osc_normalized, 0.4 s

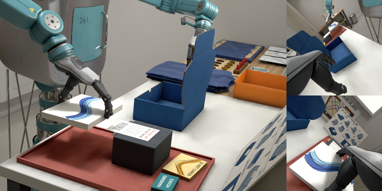R 369 -384 914, 3 0 -100, 100 2 3, 96, tips 15 -24 116, 21 117 118, 4 117 120. L 467 200 932, 0 0 -100, -17 98 0, 75, tips 15 -2 124, 22 -91 125, 4 -92 125. Base. Camera 864 -1185 1281, -37 87 -32, 91 41 9

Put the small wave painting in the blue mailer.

[0.279, 0.423, 0.033, 0.006, -0.001, -0.007, -1.00, 0.004, 0.018, 0.003, -0.002, -0.007, -0.001, 0.001, -0.013, 0.002, 0.000, 0.000, 0.000, 0.000, 0.000, 0.000, -0.56, 0.000, 0.000, 0.000, 0.000, 0.000, 0.000, 0.000, 0.000, 0.000, 0.000, 0.000, 0.000]
